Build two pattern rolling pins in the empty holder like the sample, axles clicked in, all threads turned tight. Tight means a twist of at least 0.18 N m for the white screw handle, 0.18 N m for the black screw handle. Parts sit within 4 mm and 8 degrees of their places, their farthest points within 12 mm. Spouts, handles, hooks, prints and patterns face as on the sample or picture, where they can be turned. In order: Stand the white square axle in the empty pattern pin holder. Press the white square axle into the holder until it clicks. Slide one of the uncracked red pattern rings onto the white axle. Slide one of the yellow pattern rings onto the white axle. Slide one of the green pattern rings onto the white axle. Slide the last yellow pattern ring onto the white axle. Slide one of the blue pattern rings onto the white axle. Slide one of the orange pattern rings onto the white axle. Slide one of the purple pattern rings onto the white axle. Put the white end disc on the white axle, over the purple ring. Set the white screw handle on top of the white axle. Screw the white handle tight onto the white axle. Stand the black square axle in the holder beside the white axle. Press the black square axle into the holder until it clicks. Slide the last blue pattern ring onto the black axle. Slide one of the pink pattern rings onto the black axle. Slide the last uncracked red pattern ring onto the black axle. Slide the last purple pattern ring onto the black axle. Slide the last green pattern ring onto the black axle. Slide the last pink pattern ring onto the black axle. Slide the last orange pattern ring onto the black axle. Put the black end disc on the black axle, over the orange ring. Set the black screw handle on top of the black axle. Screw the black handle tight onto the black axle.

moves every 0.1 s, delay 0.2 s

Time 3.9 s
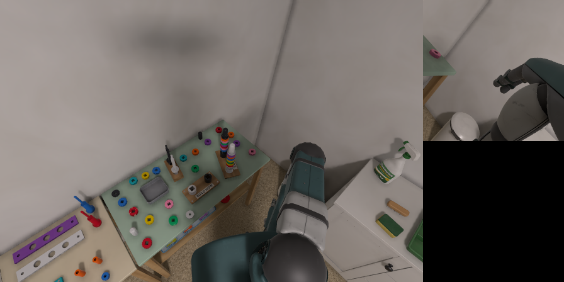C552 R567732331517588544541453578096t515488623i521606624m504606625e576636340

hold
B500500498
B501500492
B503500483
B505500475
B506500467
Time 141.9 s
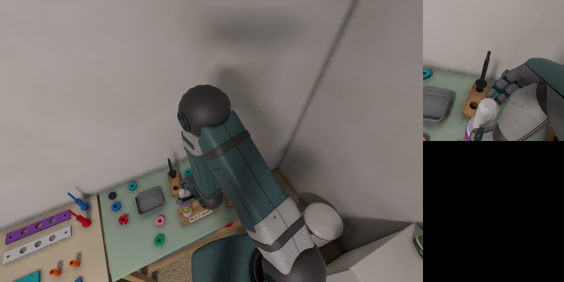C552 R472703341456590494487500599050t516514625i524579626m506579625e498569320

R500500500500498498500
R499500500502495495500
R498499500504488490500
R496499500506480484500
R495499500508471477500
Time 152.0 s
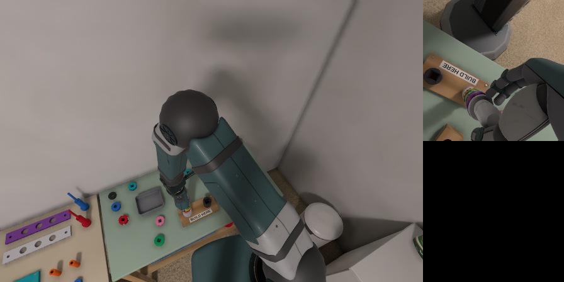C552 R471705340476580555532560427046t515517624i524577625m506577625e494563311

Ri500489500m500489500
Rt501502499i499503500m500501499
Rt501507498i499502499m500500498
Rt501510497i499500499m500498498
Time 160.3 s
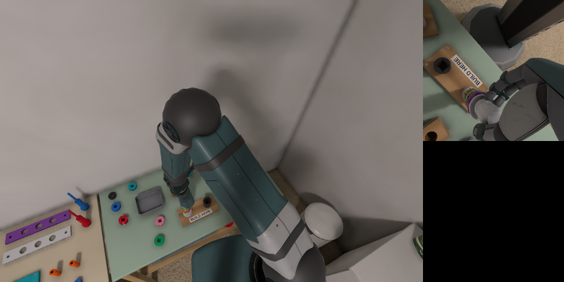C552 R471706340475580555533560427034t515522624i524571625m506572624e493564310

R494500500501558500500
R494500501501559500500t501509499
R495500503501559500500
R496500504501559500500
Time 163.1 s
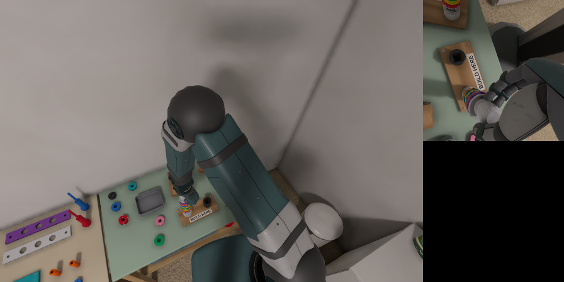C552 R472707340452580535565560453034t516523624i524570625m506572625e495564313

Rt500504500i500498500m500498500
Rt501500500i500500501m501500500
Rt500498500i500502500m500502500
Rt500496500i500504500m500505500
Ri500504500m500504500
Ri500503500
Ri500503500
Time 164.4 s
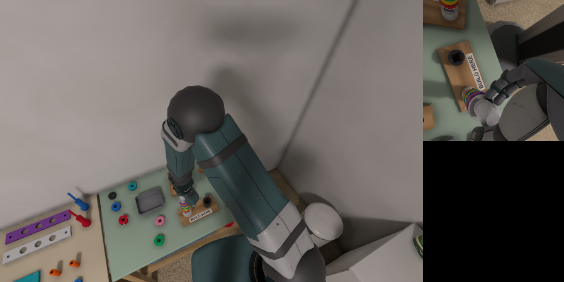C552 R472707340451580535565560454045t515517624i524577626m507577625e495564313

R501500506500451500500t500499500
R501500506500449500500
R500500504500457500500
R499500502500471500500t500512500i500487500m500489500
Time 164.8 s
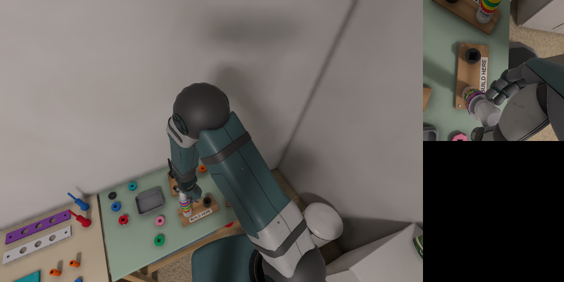C552 R472707341440580501580560498045t515517624i524577626m507577625e499564316

R500500501500487500500
Rt500511500i500487499m500489500
R500500500t500505499i499497499m500498499
Rt502518495i498493497m499493496
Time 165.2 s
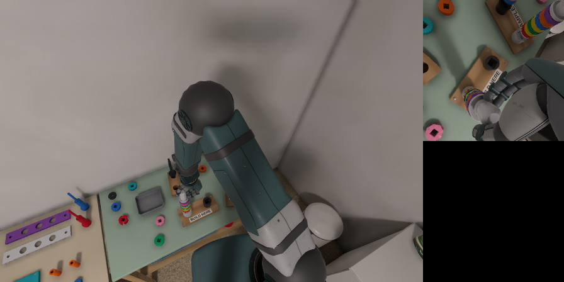C552 R472707341443580480576560526035t515521625i525569626m507572626e500564317

Rt503530490i497488495m499487494
R500500499501507500500t503531490i498485495m499485494
R501500497501521500500t503528491
R501500496501530500500m500484494
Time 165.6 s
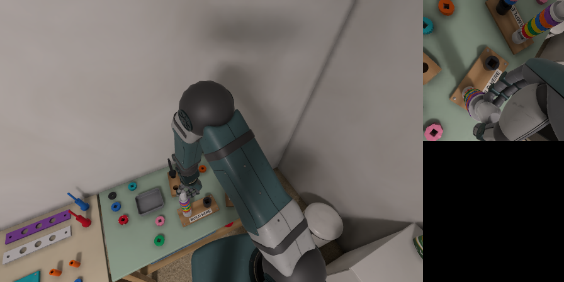C552 R472707341443580481576560525032t515524624i524569625m506573625e499564317

R501500496501532500500
R500500497501528500500i497485496
R500500497501520501500
R500500497501518501500
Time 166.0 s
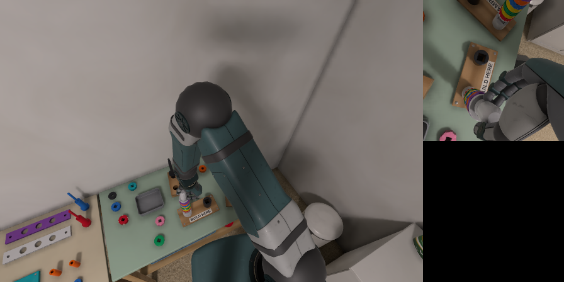C552 R472707341441580506580560491032t515524624i525569625m507573625e498564315

R500500497501524501500
R500500496501527501500
R499500496501523501500
R499500497501515501500t508527491m498482494
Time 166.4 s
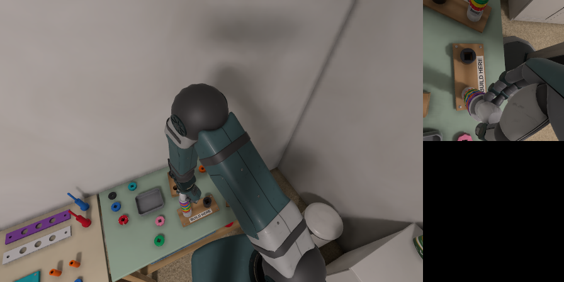C552 R472707341446581525573559465031t512525623i525568625m508573625e496564313

R500500497502507501500
R500500498
R500500498502501502500t510527491
hold
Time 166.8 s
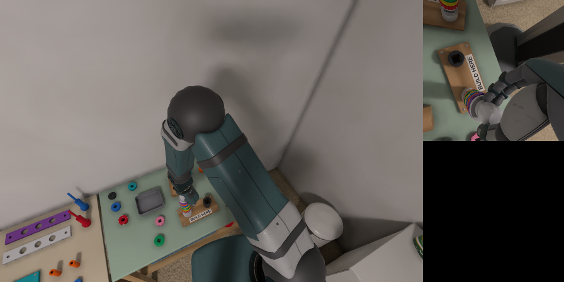C552 R472707340453581534565559452031t511525623i525567625m508573625e495564313

hold
Rt505514497i498493498m499491498
R500500499502499502500t499500500i499500500m500500501
R501500499502495502500t500498500i500502500m500502500
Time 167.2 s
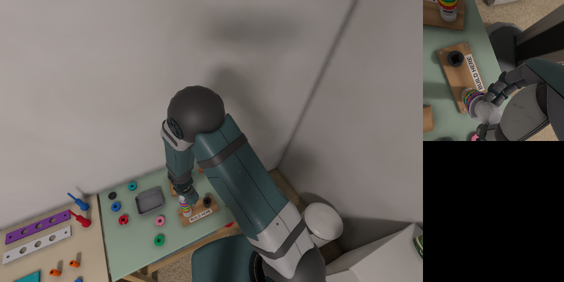C552 R472707340453581535565559452031t511524623i525567625m508573625e495564313

R501500500502489502500t500497500i500504500m500505500
R501500501501478501500t501493500i500511500m500508500
R502499503500468501500t503493500i499512500m499504500
R501499504500465501500i499508500
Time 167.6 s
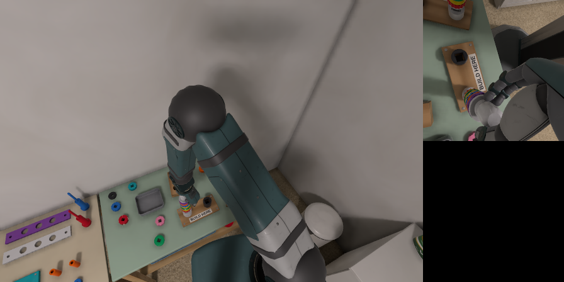C552 R472707340446580526572560465041t511519624i525573625m508577625e496564314

R501500504500466501500i499502500
R500500503500474500500t501500500i500499500
R500500502500484500500t501507501i500494500m500495501
Rt501513501i500488500m500489501
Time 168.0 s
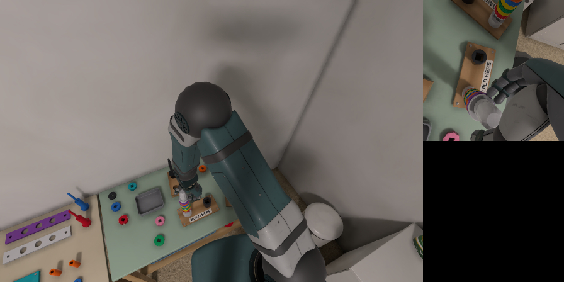C552 R472707341440580498580560502051t514514624i524580625m507579625e498564316

R500500500500498500500i500488500m500488500
Ri500488500m500487500
Rt500501499i500496500m500497499
Rt501513497i499497499m499493497
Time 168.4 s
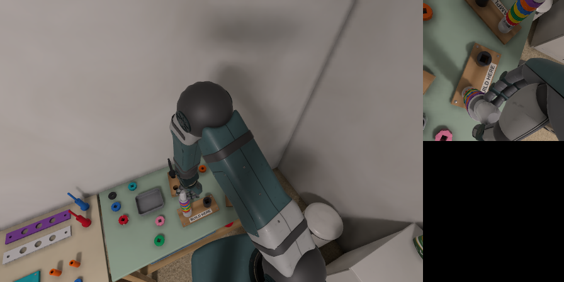C552 R472707341440580494580560508035t515521625i524569626m507572627e499564316

Rt502526492i498492497m499488494
Rt503533489i498487495m499484493
R500500500501502501500t503530490m499482493
R500500499501507501500i498486496
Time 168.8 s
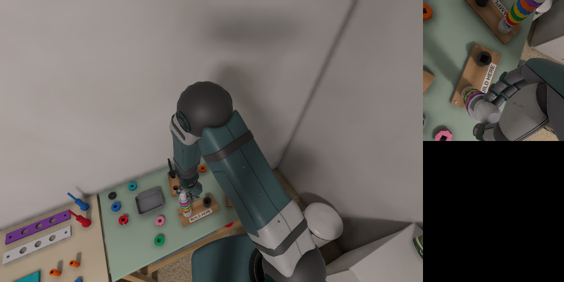C552 R472707341441580494580560507032t515524624i524569625m507573626e499564316

R500500498501513501500t503528491
R500500498501517501500
R500500497501517501500
R500500497501515501500
